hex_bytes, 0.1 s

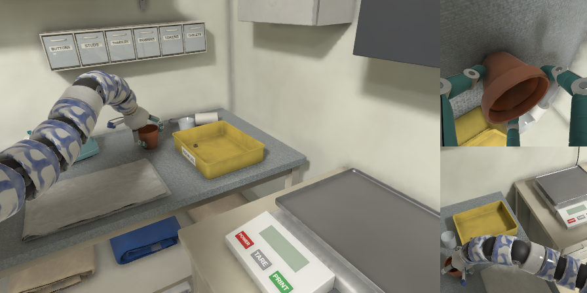R -293 444 1010, 15 83 54, 22 -56 80, 79, tips 0 -49 146, 41 23 146, -40 22 146. Camera 1321, -2 45 89, 100 4 0

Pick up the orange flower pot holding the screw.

8008008008008008008D8800800800800800800800800800
